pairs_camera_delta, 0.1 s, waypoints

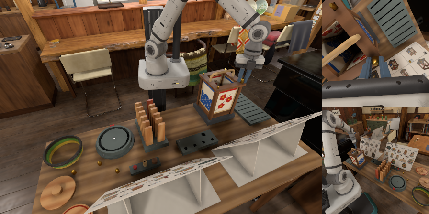R 404 -137 784, 3 75 66, 98 11 -17, 17. Base. Camera 693, -2 -74 -67

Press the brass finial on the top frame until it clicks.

position x=+0 y=+2 z=+2 rotation rx=+0.6 ry=+0.0 rz=+0.0 grip=-17 | base forward=+0 left=+0 turn_left=+0.0
